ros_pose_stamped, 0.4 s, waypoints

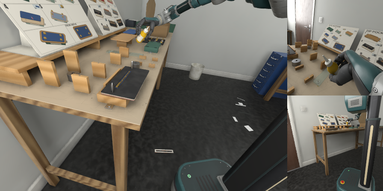R 360 -660 914, 42 47 -78, 89 -6 45, 34, tips 15 21 124, 21 70 125, 4 71 125, -12 68 121, -28 67 109. Base. Camera 533 197 1075, -20 -80 -57, -98 19 8
pose: {position: {x: 0.3605, y: -0.6597, z: 0.9142}, orientation: {x: -0.646, y: -0.686, z: -0.333, w: 0.008}}
gripper: {position: 0.0343}
thumb: {thumb_x: 0.0148, thumb_y: 0.0213, thumb_z: 0.1238}
index: {index_x: 0.0208, index_y: 0.0702, index_z: 0.1253}
middle: {middle_x: 0.0037, middle_y: 0.0711, middle_z: 0.1251}
ring: {ring_x: -0.0122, ring_y: 0.0677, ring_z: 0.1215}
little: {little_x: -0.0277, little_y: 0.0672, little_z: 0.1095}
base: {forward: 0.0000, left: 0.0000, turn_left: 0.000}

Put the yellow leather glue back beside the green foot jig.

pose: {position: {x: 0.3639, y: -0.6907, z: 0.9116}, orientation: {x: -0.715, y: -0.574, z: -0.394, w: 0.058}}
gripper: {position: 0.0194}
thumb: {thumb_x: 0.0149, thumb_y: 0.0345, thumb_z: 0.1210}
index: {index_x: 0.0212, index_y: 0.0616, index_z: 0.1233}
middle: {middle_x: 0.0047, middle_y: 0.0661, middle_z: 0.1241}
ring: {ring_x: -0.0122, ring_y: 0.0658, ring_z: 0.1205}
little: {little_x: -0.0276, little_y: 0.0671, little_z: 0.1094}
base: {forward: 0.0001, left: 0.0000, turn_left: 0.000}
